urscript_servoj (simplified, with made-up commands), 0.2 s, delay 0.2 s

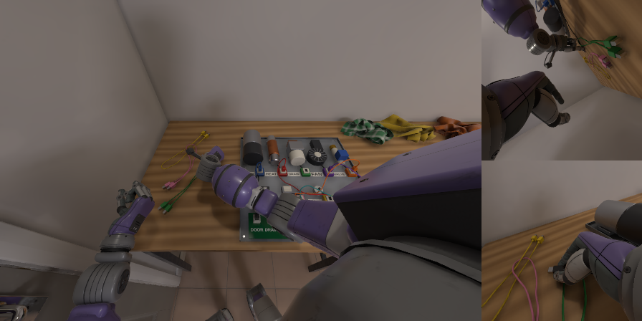R joints 36 7 -32 72 150 59 -57, 604 -129 854, 62 28 -73, 40 -91 0, 5, tips 16 31 125, 16 58 126, 7 44 68, -10 41 60. L joints -2 24 -17 117 8 -1 -79, 457 137 1000, 98 21 4, -21 98 -5, 12, tips 15 -27 124, 15 -66 125, 6 -43 74, -10 -40 66. Torso joints 518. Base. Head -28 50. Camera 97 -36 1409, 57 -30 -76, -47 -88 0
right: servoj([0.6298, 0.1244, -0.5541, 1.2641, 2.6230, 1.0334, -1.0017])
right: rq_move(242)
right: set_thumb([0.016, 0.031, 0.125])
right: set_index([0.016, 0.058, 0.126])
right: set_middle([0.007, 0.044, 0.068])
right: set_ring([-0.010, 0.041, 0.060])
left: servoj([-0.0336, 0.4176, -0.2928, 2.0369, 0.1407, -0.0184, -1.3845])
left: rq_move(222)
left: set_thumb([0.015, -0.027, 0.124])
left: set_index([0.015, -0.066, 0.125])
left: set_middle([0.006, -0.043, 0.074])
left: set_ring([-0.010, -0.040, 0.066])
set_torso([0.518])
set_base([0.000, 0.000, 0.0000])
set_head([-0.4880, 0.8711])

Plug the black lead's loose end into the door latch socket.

right: servoj([0.6064, 0.1541, -0.5323, 1.4438, 2.6771, 1.1511, -1.0993])
right: rq_move(255)
right: set_thumb([0.016, 0.039, 0.123])
right: set_index([0.017, 0.051, 0.124])
right: set_ring([-0.010, 0.041, 0.061])
left: set_index([0.015, -0.066, 0.126])
set_base([0.000, 0.000, 0.0002])
